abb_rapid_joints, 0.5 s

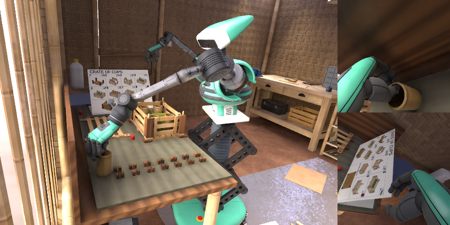R joints 100 102 -58 118 95 -85 18, 388 -423 334, 0 0 -100, 100 1 0, 24, tips 15 27 124, 24 67 125, 6 66 126, -10 40 66, -21 39 60. L joints -50 133 25 75 85 -36 65, 630 465 91, 1 1 -100, -85 -52 -1, 0, tips 16 -44 123, 22 -56 123, 4 -56 126, -10 -40 66, -21 -39 59. Torso joints 241. Base. Camera 507 1180 512, -15 -93 -32, -99 14 8
T_ROB_R: MoveAbsJ [99.9,101.6,-58.5,118.0,94.9,-84.8,17.8], vmax, fine, tool0;
T_ROB_R: g_MoveTo 24.0;
T_ROB_R: Set_thumb [14.8,27.4,124.5];
T_ROB_R: Set_index [23.7,66.5,125.5];
T_ROB_R: Set_middle [6.0,66.3,125.5];
T_ROB_R: Set_ring [-9.9,39.8,66.4];
T_ROB_R: Set_little [-21.5,38.9,59.8];
T_ROB_L: MoveAbsJ [-50.3,132.7,24.7,75.5,85.2,-35.8,65.5], vmax, fine, tool0;
T_ROB_L: g_MoveTo 0.0;
T_ROB_L: Set_thumb [16.2,-43.7,123.3];
T_ROB_L: Set_index [21.8,-55.9,122.6];
T_ROB_L: Set_middle [4.2,-55.9,126.3];
T_ROB_L: Set_ring [-10.1,-39.8,66.1];
T_ROB_L: Set_little [-21.1,-38.8,59.4];
Set_torso [241.0];
Set_base [0.0,0.0,0.0];

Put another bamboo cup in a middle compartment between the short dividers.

T_ROB_R: MoveAbsJ [99.9,101.7,-58.5,118.1,95.0,-84.7,17.7], vmax, fine, tool0;
T_ROB_R: g_MoveTo 23.9;
T_ROB_R: Set_thumb [14.8,27.5,124.5];
T_ROB_R: Set_middle [6.1,66.3,125.7];
T_ROB_R: Set_ring [-10.0,40.3,66.2];
T_ROB_R: Set_little [-21.0,39.6,59.9];
T_ROB_L: MoveAbsJ [-38.6,130.0,25.3,81.9,87.8,-43.9,59.4], vmax, fine, tool0;
T_ROB_L: Set_thumb [15.8,-52.7,119.4];
T_ROB_L: Set_index [21.0,-48.9,119.8];
T_ROB_L: Set_middle [4.2,-52.3,124.7];
T_ROB_L: Set_ring [-10.2,-39.9,66.5];
T_ROB_L: Set_little [-20.7,-38.8,59.5];
Set_base [0.0,-0.1,0.0];
